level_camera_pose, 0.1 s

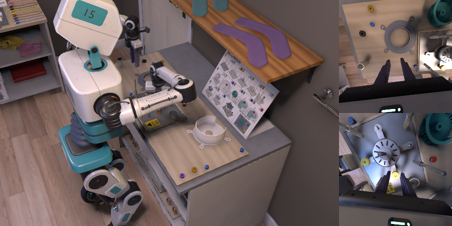R -52 1280 1385, 0 100 0, 100 0 -1, 36. L -193 1196 1678, 0 100 0, 51 0 -86, 37. Base. Camera 2142, 0 69 72, 100 0 0
R487820596500600500600500499036 L452799669500600500551500414037 B500500500

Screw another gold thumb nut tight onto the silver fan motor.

R487820596500600500600500499000
